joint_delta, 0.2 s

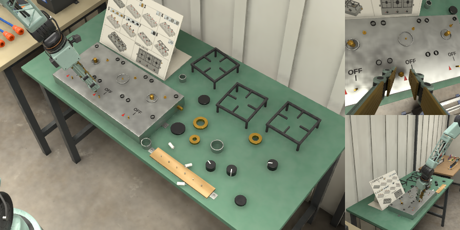R joints -38 40 113 -44 30 -85, 680 354 106, 27 -23 -94, -32 -94 14, 39. Torso joints 147. Camera 22 -810 1435, 43 46 -78, 67 -74 -6

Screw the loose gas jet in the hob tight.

R537495483672485281500
